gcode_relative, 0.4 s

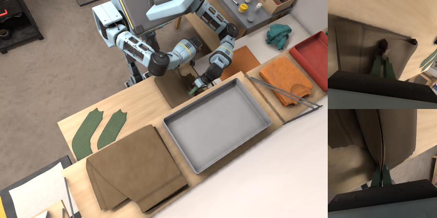R 339 37 792, -1 -50 -87, -1 -87 50, 5. L 543 31 798, 0 -51 -86, 0 -86 51, 10. Base. Camera 858 -528 1988, -24 27 -93, 54 84 10

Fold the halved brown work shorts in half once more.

T1 G91 G1 X-0.3 Y5.1 Z0.1 A11.5 B-0.4 C0.0 S29.9
T2 G91 G1 X-0.3 Y2.9 Z1.8 A11.7 B0.2 C0.0 S29.8
